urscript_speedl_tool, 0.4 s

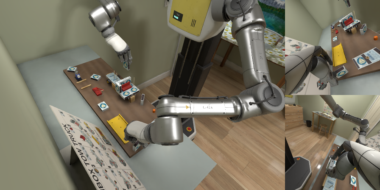R -48 482 731, 21 96 18, 65 0 -76, 19, tips 15 26 134, 17 73 135, 7 49 68, -11 47 60. L 19 603 345, -4 100 3, 81 4 -58, 13, tips 16 -30 122, 18 -72 123, 7 -47 81, -11 -43 71. Base. Camera 1535, 5 70 71, 100 -7 0

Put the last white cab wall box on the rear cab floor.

speedl(in_tool([-0.006, 0.115, 0.031, -0.02, 0.01, 0.07]), a=5) # right
rq_move(245) # right
set_thumb([0.000, 0.000, 0.000]) # right
set_index([0.000, 0.000, 0.000]) # right
set_middle([0.000, 0.000, 0.000]) # right
set_ring([0.000, 0.000, 0.000]) # right
speedl(in_tool([0.000, 0.001, 0.000, 0.00, 0.00, 0.00]), a=5) # left
rq_move(222) # left
set_thumb([0.000, 0.000, 0.000]) # left
set_index([0.000, 0.000, 0.000]) # left
set_middle([0.000, 0.000, 0.000]) # left
set_ring([0.000, 0.000, 0.000]) # left
set_base([0.000, 0.000, 0.000])
